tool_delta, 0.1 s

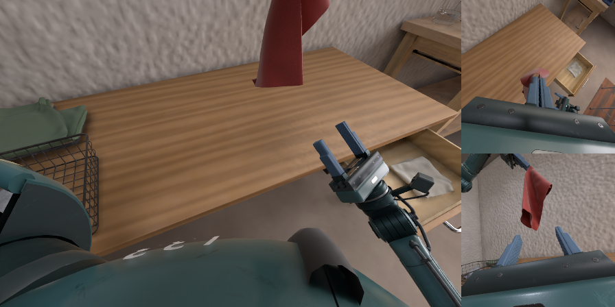R 203 281 291, -56 -54 63, 77 -4 64, 68. L 88 -43 397, 37 77 52, 82 -1 -57, 2. Base. Head 20 49. Camera 1294, 0 75 66, 100 0 0

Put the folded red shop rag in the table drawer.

R498495509498508499500 L505500493508500491498 B500500500 E499500
